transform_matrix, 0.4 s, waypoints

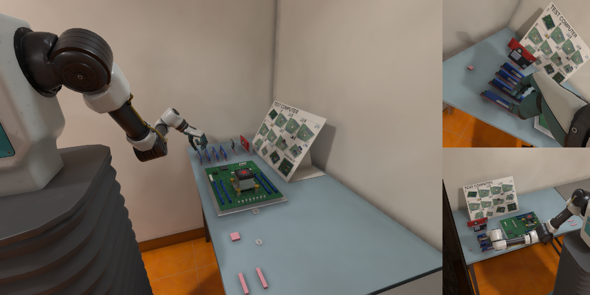R 505 -452 74, 0 -6 -100, 1 -100 6, 17, tips 15 31 124, 23 63 125, 7 63 125, -10 40 66, -22 40 59. Base. Camera -492 -340 510, 89 -21 -41, -25 -97 -6
matrix: 1.000 0.010 -0.005 0.505 0.009 -0.998 -0.064 -0.452 -0.005 0.064 -0.998 0.074; gripper: 0.017; thumb: 0.015 0.031 0.124; index: 0.023 0.063 0.125; middle: 0.007 0.063 0.125; ring: -0.010 0.040 0.066; little: -0.022 0.040 0.059
base: 0.000 0.000 0.000

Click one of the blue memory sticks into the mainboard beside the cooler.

matrix: 1.000 -0.003 -0.007 0.508 -0.004 -0.998 -0.068 -0.451 -0.006 0.068 -0.998 0.040; thumb: 0.015 0.030 0.124; middle: 0.006 0.063 0.125; little: -0.021 0.040 0.059
base: 0.000 0.000 0.001
